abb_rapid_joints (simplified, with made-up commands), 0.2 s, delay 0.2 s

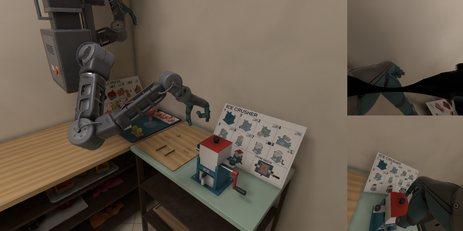R joints -36 30 63 130 52 -78 6, 300 -594 1174, 10 -5 -99, 90 -42 11, 40, tips 15 9 124, 15 84 125, 6 43 74, -10 41 66. L joints 104 -20 53 87 -64 -115 -54, 532 393 1544, 0 0 -100, -100 0 0, 96, tips 15 12 123, 21 -106 124, 4 -106 125, -13 -107 122. Torso joints 616. Base. Camera -262 -1113 1551, 57 70 -42, 77 -63 0
T_ROB_R: MoveAbsJ [-36.0,30.4,63.1,130.1,51.7,-78.5,6.1], v10, fine, tool0;
T_ROB_R: g_MoveTo 39.6;
T_ROB_R: Set_thumb [15.0,9.1,124.3];
T_ROB_R: Set_index [15.0,84.0,125.1];
T_ROB_R: Set_middle [6.4,43.3,74.5];
T_ROB_R: Set_ring [-9.9,40.6,65.8];
T_ROB_L: MoveAbsJ [103.5,-19.7,52.9,87.1,-63.9,-115.3,-54.1], v10, fine, tool0;
T_ROB_L: g_MoveTo 96.0;
T_ROB_L: Set_thumb [15.0,12.0,123.1];
T_ROB_L: Set_index [21.1,-105.6,124.2];
T_ROB_L: Set_middle [4.0,-106.2,125.3];
T_ROB_L: Set_ring [-12.6,-106.9,121.5];
Set_torso [616.1];
Set_base [0.0,0.0,0.0];

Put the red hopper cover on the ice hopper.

T_ROB_R: MoveAbsJ [-37.0,30.1,63.8,131.0,52.4,-78.6,6.4], v20, fine, tool0;
T_ROB_R: g_MoveTo 39.8;
T_ROB_R: Set_thumb [15.0,8.5,124.1];
T_ROB_R: Set_index [15.0,84.4,124.9];
T_ROB_R: Set_middle [6.5,43.3,74.6];
T_ROB_R: Set_ring [-9.9,40.6,65.9];
Set_base [-0.2,0.0,0.0];
